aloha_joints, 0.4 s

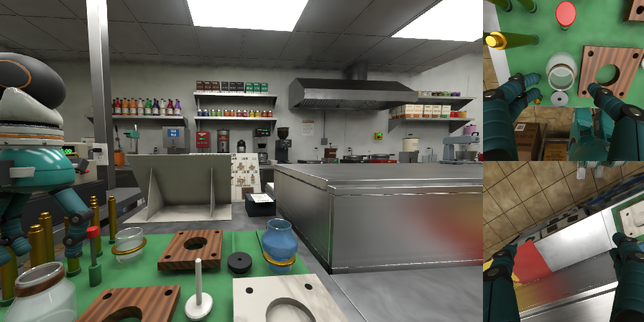R joints 104 89 -62 107 116 -109 -43, 377 -321 360, 0 0 -100, 0 100 0, 126, tips 0 -75 146, 12 74 147, -12 74 147. L joints 88 107 -88 130 -83 72 -27, 314 381 138, 0 0 -100, 39 -92 0, 66, tips 0 42 146, 12 -40 146, -12 -40 146. Torso joints 480. Base. Head 19 4. Camera 194 30 282, 94 33 -7, 33 -95 0
[1.538, 1.860, -1.537, 2.267, -1.443, 1.256, -0.464, 0.52, 0.000, 0.042, 0.146, 0.012, -0.040, 0.146, -0.012, -0.040, 0.146, 1.809, 1.549, -1.083, 1.860, 2.024, -1.901, -0.747, 1.00, 0.000, -0.075, 0.146, 0.012, 0.074, 0.147, -0.012, 0.074, 0.147, 0.480, 0.000, 0.000, 0.000, 0.333, 0.065]

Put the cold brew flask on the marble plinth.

[1.522, 1.857, -1.545, 2.264, -1.457, 1.239, -0.465, 0.52, 0.000, 0.043, 0.146, 0.012, -0.041, 0.147, -0.012, -0.041, 0.147, 1.809, 1.549, -1.083, 1.860, 2.024, -1.901, -0.747, 1.00, 0.000, -0.075, 0.146, 0.012, 0.074, 0.147, -0.012, 0.074, 0.147, 0.480, 0.000, 0.000, 0.000, 0.333, 0.065]
